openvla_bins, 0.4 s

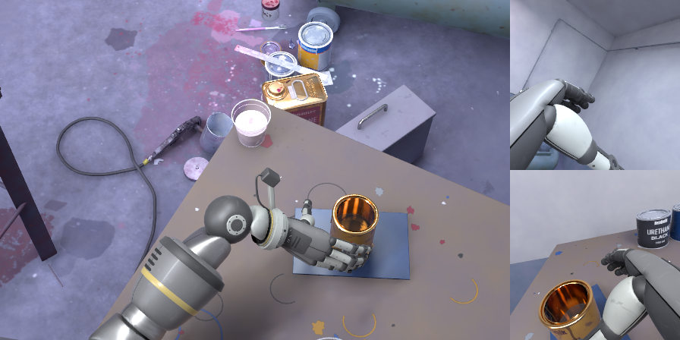R 135 91 1373, 57 -17 80, 71 59 -38, 81, tips 12 -24 96, 18 102 96, 3 103 97, -11 103 94, -24 98 78. L -273 -276 968, 96 27 1, -27 95 -18, 81, tips 13 10 103, 18 -89 104, 3 -89 105, -11 -90 102, -24 -88 86. Camera 1323, -1 -54 -84

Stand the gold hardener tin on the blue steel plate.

107 125 85 101 105 143 255 128 128 128 128 128 128 128 128 128 128 128 128 128 128 128 128 128 128 128 128 128 255 128 128 128 128 128 128 128 128 128 128 128 128 128 128 128
